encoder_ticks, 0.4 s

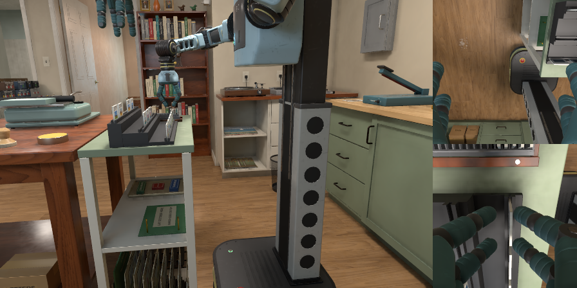R joints 88 72 -102 128 -99 80 57, 368 -253 891, 0 0 -100, -100 0 0, 15, tips 19 -16 131, 19 16 131, -19 16 131, -19 -16 131. L joints 121 60 -100 105 -71 103 -45, 438 269 1114, 0 0 -100, 0 -100 0, 112, tips 19 66 131, 19 -66 131, -19 -66 131, -19 66 131. Torso joints 694. Base. Camera 293 964 1005, -9 -97 -24, -99 10 -2
3044,2867,893,3507,920,2953,2696,15,19,-16,131,19,16,131,-19,16,131,-19,-16,131,3422,2734,913,3242,1242,3216,1541,112,19,66,131,19,-66,131,-19,-66,131,-19,66,131,694,0,0,2048

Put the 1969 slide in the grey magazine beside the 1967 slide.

3030,2637,902,3488,910,2960,2910,16,19,-17,131,19,16,131,-19,16,131,-19,-15,131,3422,2735,913,3244,1241,3214,1542,112,19,66,131,19,-66,131,-19,-66,131,-19,66,131,695,0,0,2048
